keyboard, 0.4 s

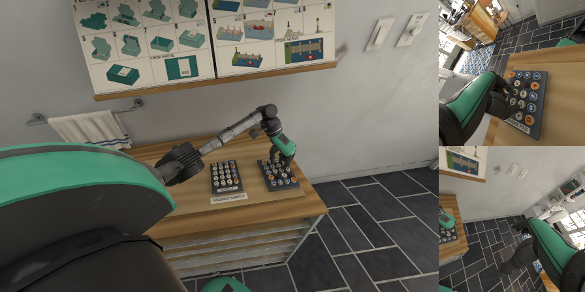R 336 2 169, 0 100 0, 68 0 74, 96, tips 15 -12 123, 21 106 124, 4 106 125, -13 107 122, -28 104 102. L 191 473 411, -7 100 7, -74 -10 67, 13, tips 15 -27 125, 15 -68 126, 7 -43 74, -10 -40 66, -21 -39 59. Base. Head 43 34. Camera 1282, -7 65 76, 99 10 0

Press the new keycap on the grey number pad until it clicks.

L> a76 r12 w21 k2 q23 l3 z2 index 0 6 -1
